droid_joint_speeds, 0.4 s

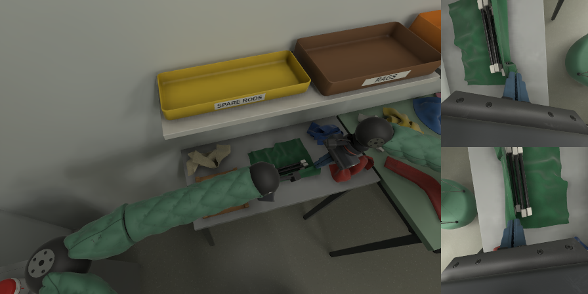R joints 74 58 -69 120 94 -79 -39, 679 -194 67, 7 39 -92, 98 13 13, 2. L joints 89 41 -88 125 79 -71 -24, 645 5 55, 20 -33 -92, -91 29 -30, 2. Torso joints 455. Base. Camera 417 211 748, 52 -9 -85, -21 -98 -3

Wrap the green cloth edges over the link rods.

[0.00, -0.01, 0.00, 0.00, 0.00, 0.00, 0.04, 1.00, 0.00, 0.01, 0.01, 0.01, -0.02, 0.01, 0.07, 1.00, -0.003, 0.000, 0.000, 0.000]
